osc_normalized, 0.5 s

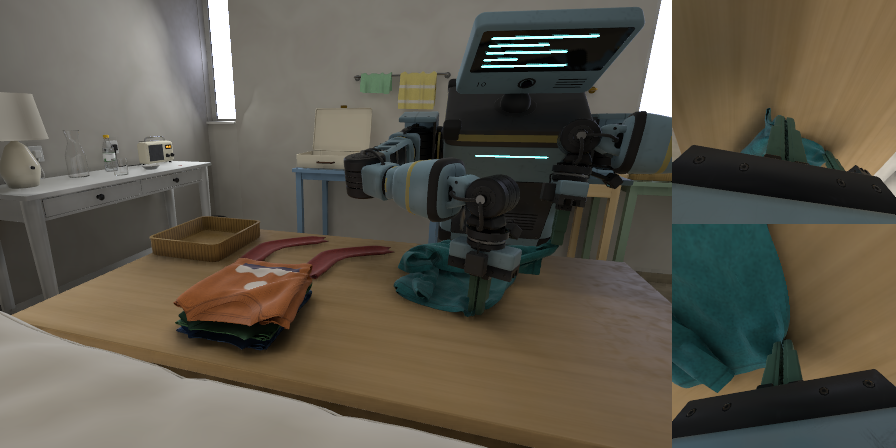R 572 -76 16, 0 -3 -100, 39 92 -3, 2. L 393 82 107, 15 -8 -99, 99 -3 15, 2. Base. Camera 1257 -133 354, -92 -29 -27, -30 95 0

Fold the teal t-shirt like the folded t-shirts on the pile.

[-0.075, -0.098, 0.342, 0.036, -0.070, -0.324, 0.94, 0.078, 0.056, 0.285, 0.013, -0.059, 0.049, 0.96, 0.000, 0.000, 0.000]
